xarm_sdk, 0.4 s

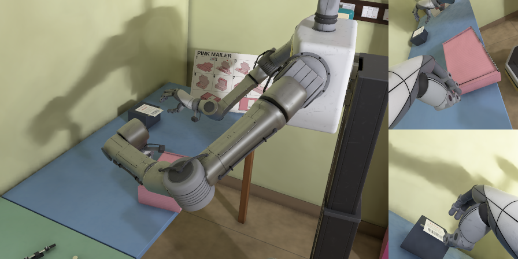R 698 -342 128, 78 -15 -61, 60 -11 79, 40, tips 14 23 134, 25 79 135, 7 79 135, -11 78 131. L 533 231 156, -3 15 -99, -23 96 15, 0, tips 18 -44 134, 25 -55 136, 7 -53 135, -11 -56 131. Base. Camera 9 1306 1051, 27 -82 -51, -94 -33 3
right.set_servo_cartesian([697.7, -342.1, 128.0, 127.9, 0.2, 79.5])
right.set_gripper_position(328)
right.move_thumb(14.0, 22.5, 133.8)
right.move_index(24.7, 79.0, 135.1)
right.move_middle(6.5, 78.5, 135.1)
right.move_ring(-11.3, 78.3, 131.2)
left.set_servo_cartesian([533.4, 230.9, 155.9, 171.2, 0.2, -166.7])
left.set_gripper_position(0)
left.move_thumb(17.6, -44.2, 133.5)
left.move_index(24.9, -55.2, 135.5)
left.move_middle(6.6, -53.3, 134.7)
left.move_ring(-10.9, -55.6, 131.2)
base.move(0.0, 0.0, 0.0)

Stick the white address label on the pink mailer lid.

right.set_servo_cartesian([718.9, -346.4, 88.2, 127.9, 0.2, 79.5])
right.set_gripper_position(279)
right.move_thumb(14.7, 24.8, 133.4)
right.move_index(24.7, 77.7, 135.1)
right.move_middle(6.5, 76.0, 135.1)
right.move_ring(-11.3, 77.1, 131.2)
left.set_servo_cartesian([533.6, 230.7, 155.8, 171.1, 0.2, -166.7])
left.move_thumb(18.0, -45.9, 133.3)
left.move_index(24.4, -53.2, 134.8)
left.move_middle(6.7, -53.5, 134.8)
left.move_ring(-10.9, -55.5, 131.3)
base.move(0.0, 0.1, 0.0)
